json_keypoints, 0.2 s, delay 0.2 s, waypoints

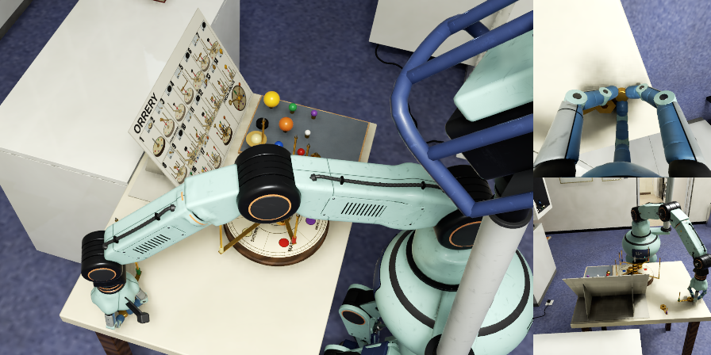R 548 318 12, 0 0 -100, 77 64 0, 13, tips 0 -15 144, 12 7 144, -12 7 144. Base. Camera 113 698 1265, 19 -54 -82, -92 -38 4
{"arm": {"points": [548.1, 317.4, 132.4, 535.3, 307.5, 12.3, 560.4, 328.3, 12.4], "thumb": [0.0, -14.9, 144.2], "index": [12.0, 7.2, 144.1], "middle": [-12.1, 7.0, 143.9]}, "base": [0.0, 0.0, 0.000]}

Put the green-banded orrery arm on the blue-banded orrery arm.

{"arm": {"points": [548.9, 317.5, 135.7, 531.3, 303.0, 15.7, 566.4, 332.4, 15.7], "thumb": [0.0, 13.1, 125.5], "index": [-21.9, -12.6, 113.6], "middle": [21.6, -12.0, 115.0]}, "base": [-0.6, 0.0, 0.000]}
